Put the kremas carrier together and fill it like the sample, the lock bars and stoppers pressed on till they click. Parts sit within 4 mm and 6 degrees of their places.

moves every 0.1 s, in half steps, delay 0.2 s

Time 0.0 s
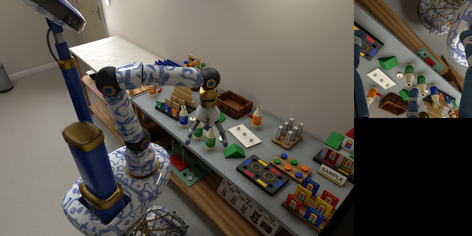C537 R520662437501600501420500560142t500418647i571541647m429541647e439596433

hold
R500494500
R500482500e500482500
R500466500e500464500
R500454500e500456500
R500446500e500458500
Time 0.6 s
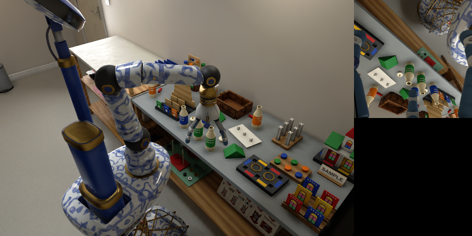C537 R520657437501600501420500560142t500418647i571541647m429541647e439593433

R500452500e500458500
R500458500e500458500
R500460500e500458500
R500462500e500458500
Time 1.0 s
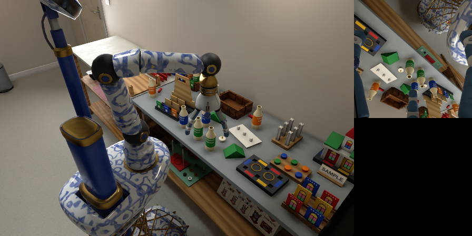C537 R520646437501600501420500560142t500418647i571541647m429541647e439583433

R500470500e502458501
Re502472501
hold
R500498500
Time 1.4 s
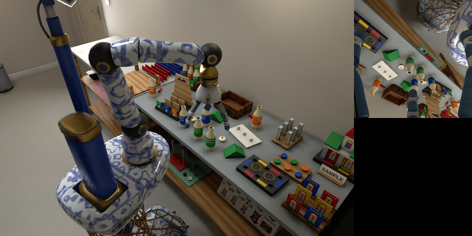C537 R520642437501600501420500560142t500418647i571541647m429541647e439575433

hold
hold
R489510521500504500500t500502500i499499500m501499500
R475522546500510500500t500507500i494497500m506497500
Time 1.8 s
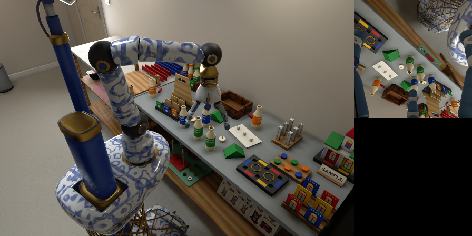C537 R520642437501600501420500561142t500418647i571541647m429541647e439575433

R464530566500518500500t500512500i490494500m510494500
R458536578500524500500t500511500i490495500m510495500
R454538586502528501500t500508499i491495499m509495499
R453540587502530501500t500506500i491495500m509495500
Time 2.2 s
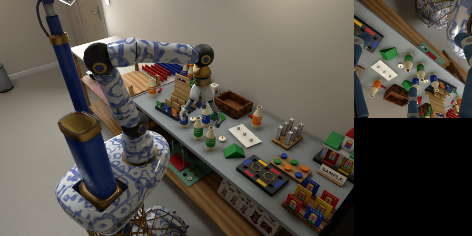C537 R513648450501600500428501570125t500430647i561535647m439535647e435576431

R453542587502530501500t500505500i491494500m509494500
R453540587502530501500t500506500i490494500m510494500
R452540589503530500500t500507500i490494500m510494500
R452542589503530500500t500508500i490494500m510494500
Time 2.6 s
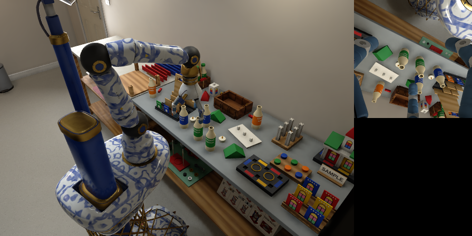C537 R503657469501600499446501584103t500437647i550529647m450529647e433576433

R453542587502530501500t500508500i490494500m510494500
R455542589503530502500t500508500i490494500m510494500
R455542589503528502500t500508500i489494500m511494500
R453540587503528500500t500508500i489494500m511494500
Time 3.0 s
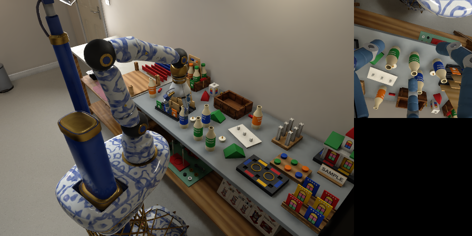C537 R493666489501600499466501594078t500447647i538522647m462522647e436575438

R451542586503530500500t500511500i489494500m511494500
R447544585503532502500t500512500i489494500m511494500
R442544582503532502500t500512500i489494500m511494500
R440546578503532500500t500512500i495497500m505497500
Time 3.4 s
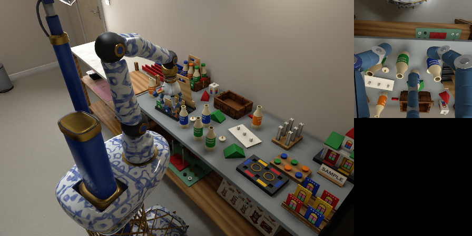C537 R482675507501600499488501599050t500460647i525515647m475515647e443573449

R436546574503530500500t500512500i495497500m505497500
R431548570502532501500t500512500i497498500m504498500
R429548566503532502500t500504498i493496497m507496497
R427548565503532502500t500517492i476486486m524486486
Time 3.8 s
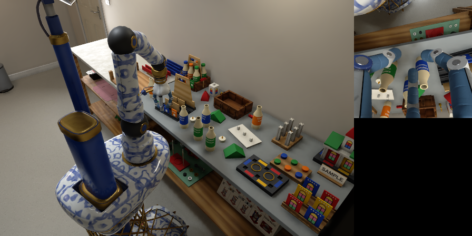C537 R469686523501600499512501599029t500475647i518511647m482511647e450573462

R426548564502534501500t500504500i500499500m499500500
R427548562503532500500t500511496i489493493m511493493
R427548562503532500500t500493504i510507505m490507505
R432544559502530501500t500496503
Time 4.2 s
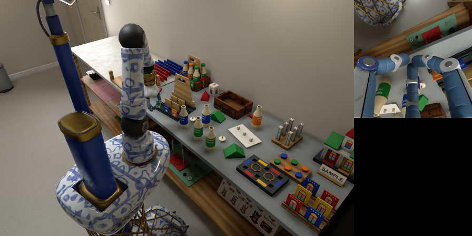C537 R453696537501600500536500593007t500485644i508504643m491504643e454577479

R443538552502518501500m491506505
R454532543503508502500
R475518523
hold
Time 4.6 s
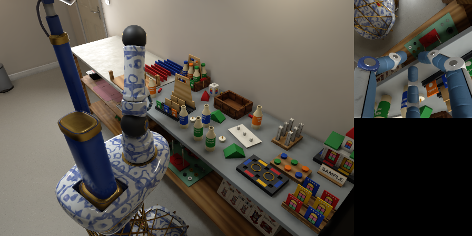C537 R440705548500600500549500587021t500481647i516509646m484509646e452583494

hold
R500500500
hold
B505503495
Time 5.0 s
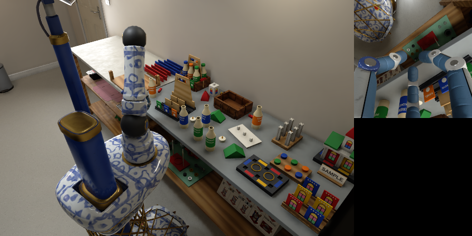C537 R439705549499600501550500587022t500481647i516510646m484509647e452584495

B513508488
R500500503 B522513479
R500500503498500499500 B530517472
B536520466
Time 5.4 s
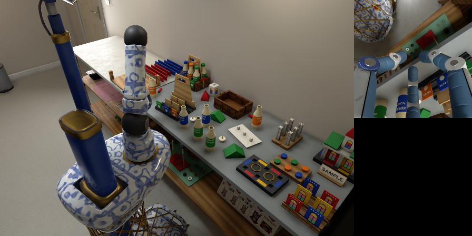C537 R444705555500600501553499585022t500481647i516510646m484509647e455584500

B540522463
B541523461
B541523462
B538521464
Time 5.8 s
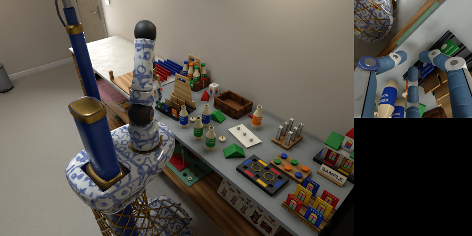C537 R459705573500600501562500579022t500481647i516510646m484509647e464584517

B533519469
B526515475
B517510484
B508505492
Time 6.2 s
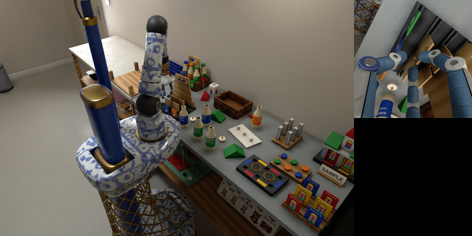C537 R475705587500600500569500572022t500481647i516510646m484509647e474584531

hold
hold
hold
hold
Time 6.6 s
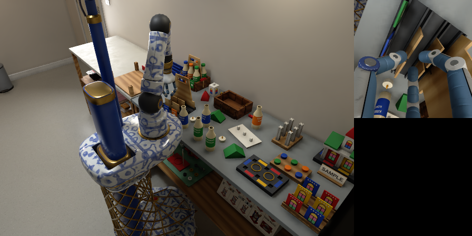C537 R477705589500600500570500572022t500481647i516510646m484509647e475584533

R507490499
R512482498
R509496499
R504514500
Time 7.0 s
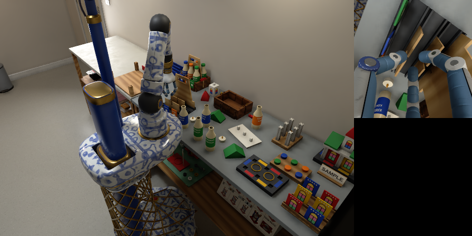C537 R478703588500600500570500571022t500481647i516510646m484509647e475583532

hold
R501504498
hold
hold
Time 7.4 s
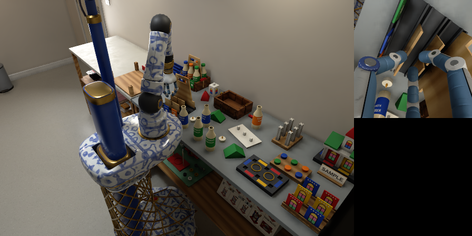C537 R478705588500600501570500572022t500481647i516510646m484509647e476584533

R500516500
R501534498
R501544498
R501542498t500503500i498499500m502499500
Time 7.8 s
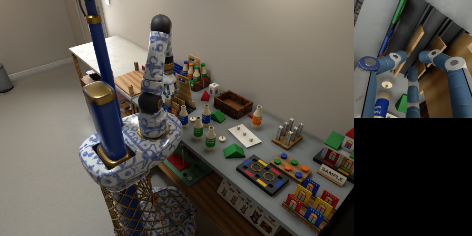C537 R479710588500600500570500572022t500481647i516510646m484509647e477585535

R501534498t500506500i496498500m504498500
R501524498m504497500
R498512499t500506500i496498500m504497500
R498504499t500506500i496498500m505497500
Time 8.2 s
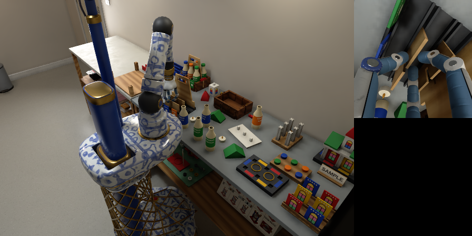C537 R479717588500600500570500571014t500486647i514508646m487508647e478589540

R500500500t500506500i496498500m505497500
Rt500500499i496497500m500500499
Ri496496500m499500499
Ri495496500
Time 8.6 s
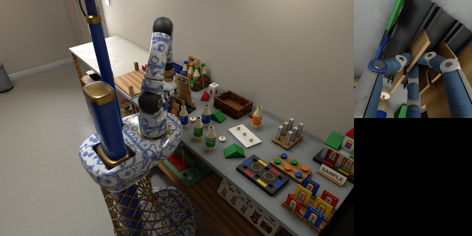C537 R479717588500600500570500572008t500489648i510507647m490507648e478589541

Rt500503499i499498499m501498499
Rt500509496i494496495m508495496
Rt500513494i489492491m514492492
Rt500515492i486490489m515491490
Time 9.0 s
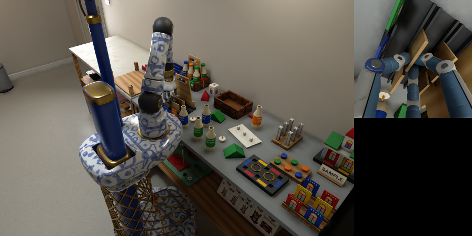C537 R479717588500600500570500572005t500488647i507506647m491506646e478589541

Ri488490491m512491492
Rm510491493
Rt500513493i489490492
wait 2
R500474500
R504448500500498500500i489489492m510490493
R519440491500486500500
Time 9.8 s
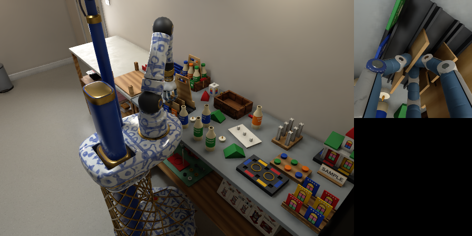C537 R479717588500600500570500572001t500489646i506505645m494505645e478588539

R539444484497472501500i487491491m512492492
R556446480497464501500
R568446477499464502500
R575448475500464500500
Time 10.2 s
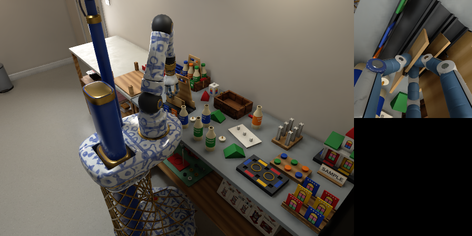C537 R486703585500600500556500583001t500489646i505505645m494505645e479582529

R581452478498464499500
R583456483497462501500
R588462487497462501500
R593470491498464499500
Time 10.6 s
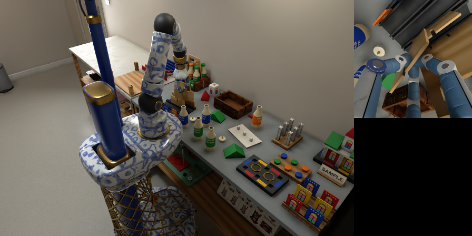C537 R503692580500600500531501595001t500489646i505505645m494505645e483580520

R595478497500464500500
R600488501500462500500
R603496502499462497500
R602504504499464497500
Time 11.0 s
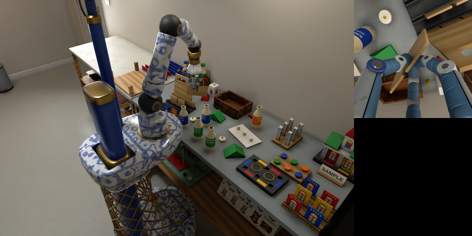C537 R522687579499600499507501600001t500489646i505505645m494505645e491583519

R602510504500464500500
R602516500500464500500
R601520497499464497500
R598522494499464497500
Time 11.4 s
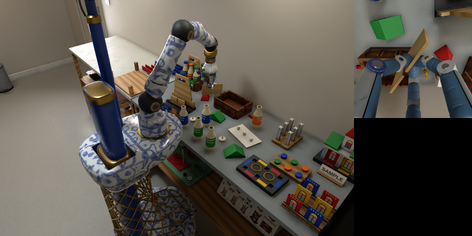C537 R544688579500600498479502598001t500489646i505505645m494505645e505591521

R597524491501464498500
R589528490501464498500
R578528490501466498500
R557526494501474498500
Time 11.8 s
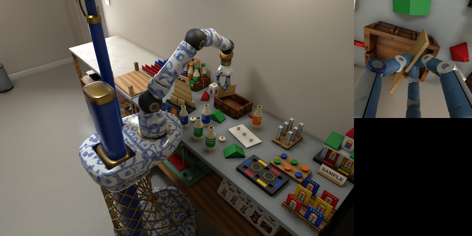C537 R566693577501600498454502589001t500489646i505505645m494505645e518602522

R539524495501482498500
R518516499499490497500
hold
R499500502501500498500
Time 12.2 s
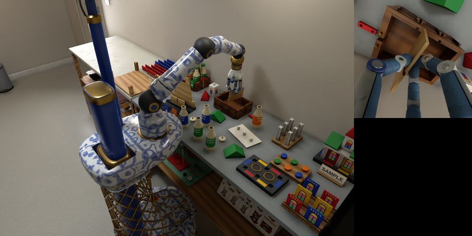C537 R578699575501600498438503579001t500489646i505505645m494505645e523609523

R500498500
R500500500501500498500
R501506498500498494500
R502510496501498492500
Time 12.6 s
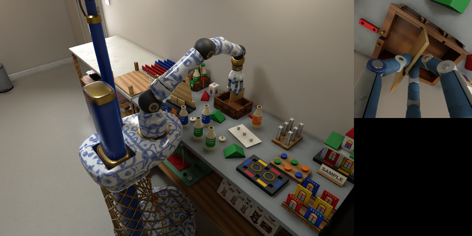C537 R578699575502600498438503579001t500489646i505505645m494505645e523608523

hold
hold
hold
R500500500
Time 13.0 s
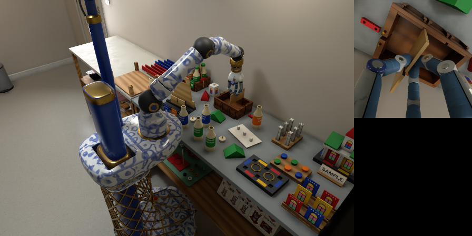C537 R578700575506600498438505578001t500489646i505505645m494505645e522607522

R503504499
R503508499
R501508498
R500508500
R500508500
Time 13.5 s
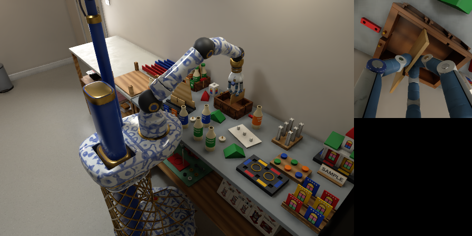C537 R579701575506600498438505578001t500489646i505505645m494505645e523608523

R500508500
R500506500
Ri488490491m512491492
hold
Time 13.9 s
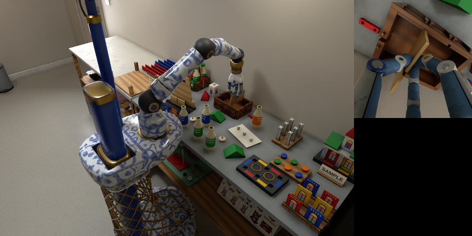C537 R579703575506600498438505578001t500489646i505505645m494505645e523609523

hold
R498528499
R498556499t500510495i490492493m509493494
R500558500t500503498i497497498m503498498
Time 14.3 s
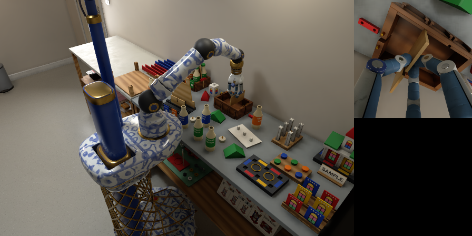C537 R579706575506600498438505578001t500489646i505505645m494505645e524609523

R501542498t500499500i501500500m499500500
R501522498t500499500i501501500m499501500
Rt500499500i502501500m498501500
Rt500498500i502501500m498501500
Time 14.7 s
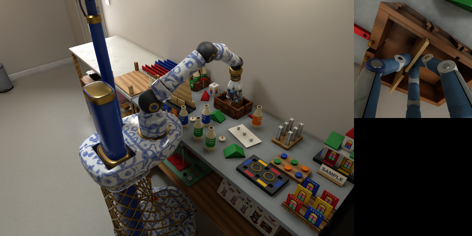C537 R579715575506600498438505578005t500487647i507506646m492506645e526614525

Rt500497500i503501500m497501500
hold
Rt500499500
R498496499
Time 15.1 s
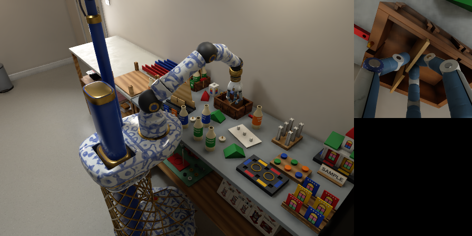C537 R579715575506600498438505578011t500485647i509508646m490508645e526614525

R496474500
R491452501500502500500t500498500i503501500m498501500
R476452501502516501500t500497500i505502501m496501501
R457464499503530503500i505501501m496501501
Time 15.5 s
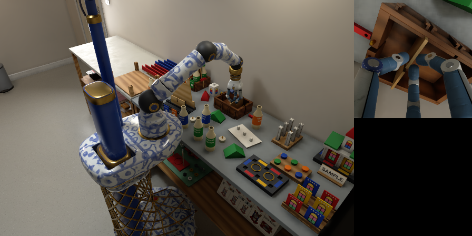C537 R578710575506600499438505578012t500484647i510508646m489508645e524611524

R438472498503536503500t500498500i504501501m496501501
R425474497503536503500
R415474495503536503500
R411474495503536503500i501500500
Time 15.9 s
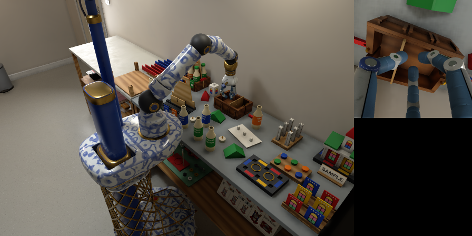C537 R565703575504600500459502591020t500481647i515509647m485509646e516600522

R410478497503536503500
R406482497505538504500
R403486498505538504500
R402488500503536503500
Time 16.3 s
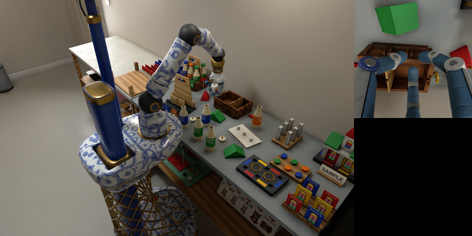C537 R545699574503600502486498599021t500481647i516509647m484510646e503589520

R401492504503536503500
R401498508506536502500
R402502511504536502500
R402506515504536502500
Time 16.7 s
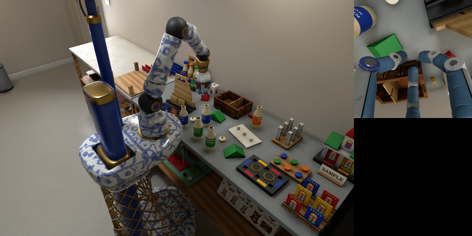C537 R524697575503600505514494599021t500481647i516509647m484510646e491582519

R408508522504536502500
R412510528504536500500
R417514537504538500500
R424516546504538500500
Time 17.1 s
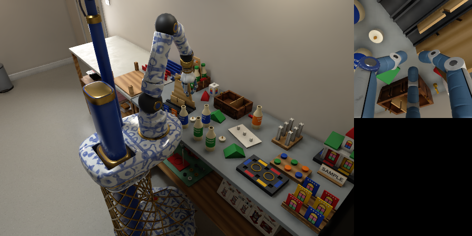C537 R503699580505600507541492591021t500481647i516509647m484509646e481580521

R434520553504536500500
R448526556504534500500
R465528546503526499500
R480526533503518499500e498518536
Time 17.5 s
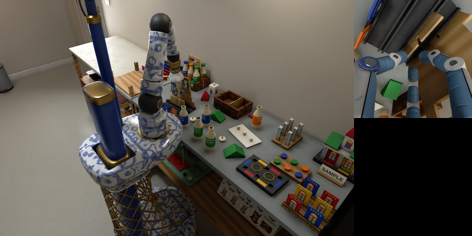C537 R489704591507599509564489576021t500481647i516509647m484509646e475583531

R491516516
hold
hold
hold
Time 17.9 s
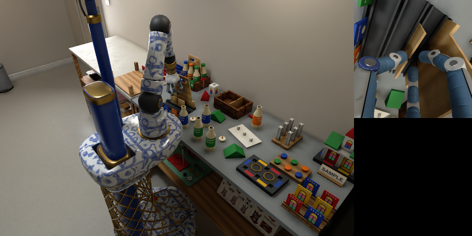C537 R486707596508599509569488571021t500481647i516509647m484509646e475585536

hold
R503522503
R506544507501502498500t500503500i498498500m502499500
R506546507t500505500i496497500m504498500
R506536502t500505500i496497500
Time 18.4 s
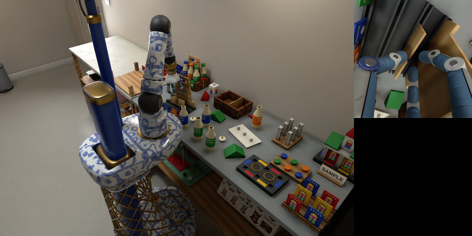C537 R487711596508599509570488571021t500481647i516509647m484509646e476588539

R502520501t500505500i495498500m504497500
Rt500505500i495498500m504497500
Rt500505500i495497500m504497500
Rt500500499i499499500m504497500
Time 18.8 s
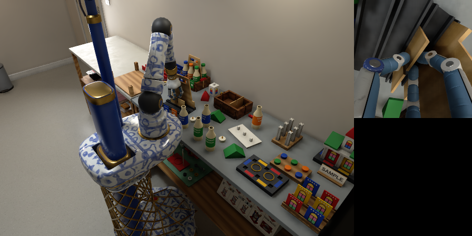C537 R487717597509599509570487570011t500487647i511507647m488507647e476590543

Rm505497499
Rm506496499
Ri498498499m504497499
Rt500507498i492495496m506496496
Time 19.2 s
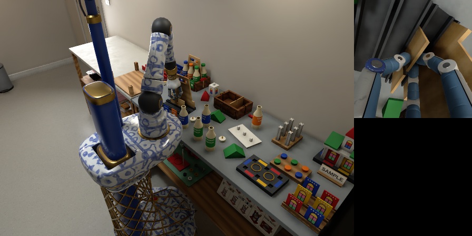C537 R487717597509599509570487570007t500486647i510506647m492505647e476590543

Rt500512495i486492492m511493492
Rt500515493i484490489m515490489
Rt500513493
Rt500513493i485490490m515490489
